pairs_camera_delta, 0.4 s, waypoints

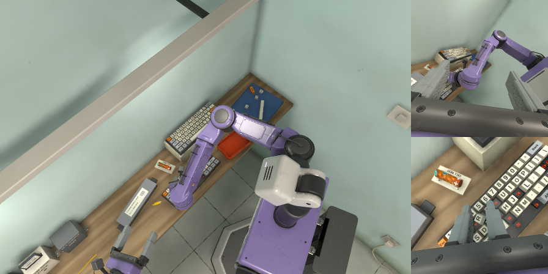R -111 186 1380, -11 -19 97, 98 -20 7, 25. L -202 297 966, 34 -77 53, 86 4 -50, 94. Base. Camera 1376, -3 -45 -89

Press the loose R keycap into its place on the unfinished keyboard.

R: position x=-2 y=+0 z=+0 rotation rx=-3.8 ry=-7.8 rz=-18.0 | L: position x=+0 y=+0 z=+0 | base forward=+0 left=+0 turn_left=+0.0
